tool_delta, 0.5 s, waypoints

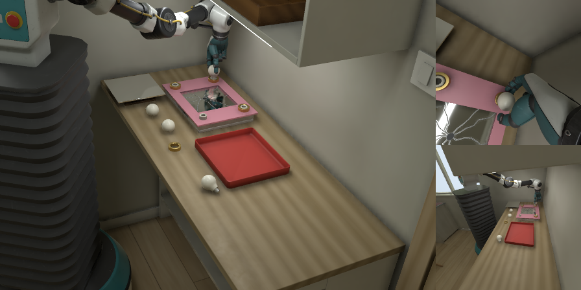R 40 945 1947, 8 92 -37, -19 38 90, 55, tips 15 12 124, 24 82 126, 7 82 125, -10 40 64, -21 39 58. Base. Camera 1033, 3 55 83, 100 -6 0

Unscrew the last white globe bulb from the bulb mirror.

R501499500500545612499t500500500i500500500m500500500r500500501l500500501 B500500500
